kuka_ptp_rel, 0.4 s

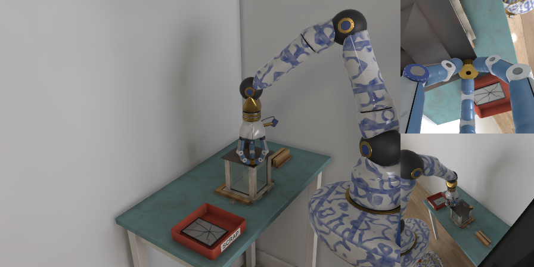R joints 34 22 47 116 -21 50 -99, 450 44 168, 0 0 -100, -56 83 0, 17, tips 0 -15 146, 15 9 145, -15 9 145. Torso joints 537. Base. Camera -168 1001 773, 61 -69 -40, -77 -64 -7

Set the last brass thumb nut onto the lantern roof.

PTP_REL {A1 -9.20, A2 -2.58, A3 -11.61, A4 0.01, A5 6.60, A6 -1.21, A7 44.73}
GRIP(2.9)
